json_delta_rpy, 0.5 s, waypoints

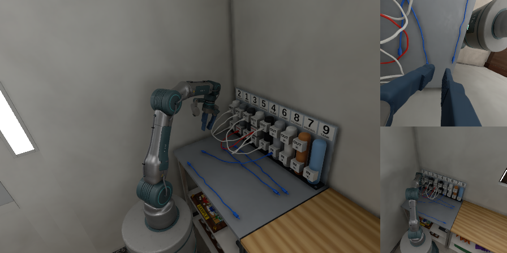R 444 264 222, -30 2 -95, -95 6 30, 21. Base. Camera -55 -765 867, 33 82 -48, 89 -43 -13

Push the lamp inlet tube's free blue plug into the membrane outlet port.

{"arm": {"position": {"x": 23.5, "y": 52.6, "z": -63.9}, "rotation": {"roll": -0.2, "pitch": 0.1, "yaw": 19.5}}, "base": {"forward": 0.1, "left": 0.0, "turn_left": 0.0}}
